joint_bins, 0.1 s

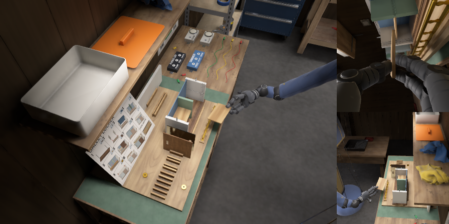R joints 50 71 -104 79 49 48 -83, 727 -512 140, 56 83 -1, -18 11 -98, 0, tips 0 -11 176, 15 11 177, -15 12 177. Torso joints 902. Base. Camera 615 493 1332, 28 -54 -79, -89 -45 -1

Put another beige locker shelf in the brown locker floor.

124 120 136 107 136 144 133 0 128 128 128 128 128 128 128 128 128 128 128 128 128
